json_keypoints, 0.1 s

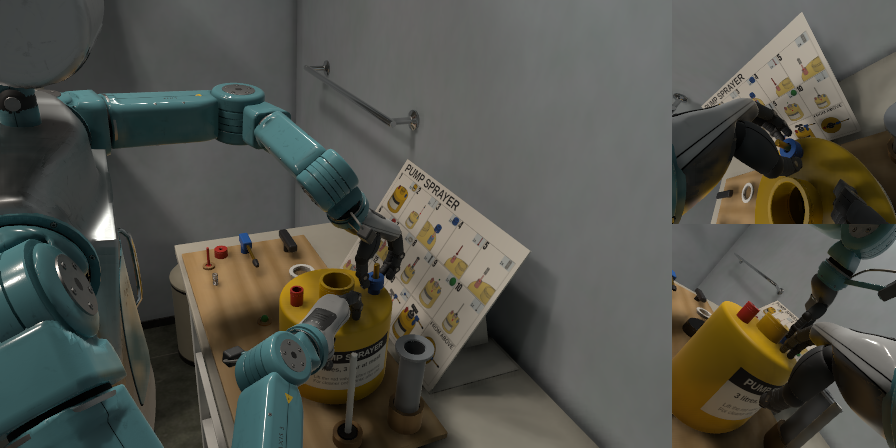R 426 -44 148, 45 35 -82, 64 52 57, 71, tips 15 4 124, 24 90 125, 6 90 124. L 523 30 196, 0 -1 -100, -94 -33 0, 36, tips 15 -22 124, 24 -72 125, 7 -73 125. Base. Camera 143 -644 696, 36 81 -47, 92 -39 5
{"right": {"points": [371.6, -86.2, 246.8, 396.8, -67.8, 122.4, 454.8, -20.8, 174.4], "thumb": [15.1, 4.2, 124.3], "index": [23.8, 90.2, 125.4], "middle": [6.0, 90.1, 124.3]}, "left": {"points": [522.7, 30.7, 316.2, 496.6, 20.5, 196.3, 549.1, 39.1, 196.2], "thumb": [15.2, -21.7, 124.2], "index": [23.8, -72.1, 124.9], "middle": [6.7, -72.7, 125.0]}, "base": [0.0, 0.0, 0.000]}

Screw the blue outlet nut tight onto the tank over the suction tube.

{"right": {"points": [377.6, -84.4, 233.6, 401.6, -65.7, 111.4, 452.4, -25.6, 151.2], "thumb": [15.4, 4.5, 124.0], "index": [23.3, 88.8, 125.5], "middle": [6.0, 76.6, 124.8]}, "left": {"points": [525.1, 30.1, 314.5, 505.2, 9.7, 194.6, 543.3, 50.5, 194.3], "thumb": [15.4, -22.2, 123.9], "index": [23.8, -72.2, 124.9], "middle": [6.2, -72.3, 124.9]}, "base": [-0.1, 0.2, 0.000]}
